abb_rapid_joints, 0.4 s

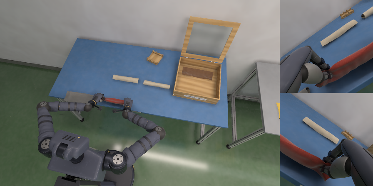R joints 73 42 -101 106 10 -52 95, 598 -105 913, 31 17 -93, 94 10 33, 0, tips 15 37 126, 21 50 126, 4 53 126, -12 47 121, -28 49 110. L joints 80 41 -110 107 9 -52 102, 595 107 914, 32 -16 -93, -94 9 -33, 0, tips 14 -38 126, 20 -50 125, 5 -51 125, -13 -47 122, -27 -49 110. Torso joints 735. Base. Camera -8 -412 2341, 45 13 -88, 21 -98 -4
T_ROB_R: MoveAbsJ [72.8,41.9,-100.5,106.5,9.9,-51.9,94.7], vmax, fine, tool0;
T_ROB_R: g_MoveTo 0.0;
T_ROB_R: Set_thumb [15.2,36.7,125.7];
T_ROB_R: Set_index [21.4,50.3,125.5];
T_ROB_R: Set_middle [4.1,52.5,125.5];
T_ROB_R: Set_ring [-12.3,47.2,121.3];
T_ROB_R: Set_little [-27.7,48.9,109.6];
T_ROB_L: MoveAbsJ [80.0,40.8,-109.8,107.4,9.2,-52.3,102.3], vmax, fine, tool0;
T_ROB_L: g_MoveTo 0.0;
T_ROB_L: Set_thumb [13.7,-38.0,126.0];
T_ROB_L: Set_index [19.9,-50.4,125.5];
T_ROB_L: Set_middle [4.6,-50.6,124.9];
T_ROB_L: Set_ring [-12.6,-46.9,121.8];
T_ROB_L: Set_little [-27.1,-49.0,109.7];
Set_torso [734.6];
Set_base [0.0,0.0,0.0];

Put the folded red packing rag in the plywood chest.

T_ROB_R: MoveAbsJ [73.2,42.0,-101.0,106.8,8.5,-52.0,95.8], vmax, fine, tool0;
T_ROB_R: Set_thumb [17.3,59.3,117.6];
T_ROB_R: Set_index [19.9,39.1,120.8];
T_ROB_R: Set_middle [4.5,47.4,123.2];
T_ROB_R: Set_ring [-12.3,47.1,121.3];
T_ROB_R: Set_little [-27.5,49.7,109.6];
T_ROB_L: MoveAbsJ [79.9,40.9,-109.5,107.5,8.2,-52.4,102.7], vmax, fine, tool0;
T_ROB_L: Set_thumb [16.7,-62.4,117.2];
T_ROB_L: Set_index [19.5,-39.1,120.9];
T_ROB_L: Set_middle [4.8,-46.2,122.6];
T_ROB_L: Set_ring [-12.6,-46.8,121.8];
T_ROB_L: Set_little [-27.1,-49.6,109.6];
Set_base [0.2,0.0,0.0];
